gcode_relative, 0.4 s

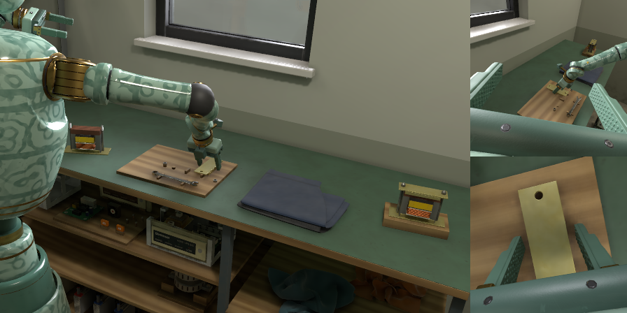R 503 -477 32, 42 -7 -90, -15 -99 1, 64. L 400 -11 472, 38 -91 -18, -92 -35 -15, 110. Base. Camera -1065 -927 815, 89 20 -42, 25 -97 7

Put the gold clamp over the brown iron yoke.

T1 G91 G1 X0.1 Y0.7 Z-1.5 A0.0 B0.0 C0.0 S23.7
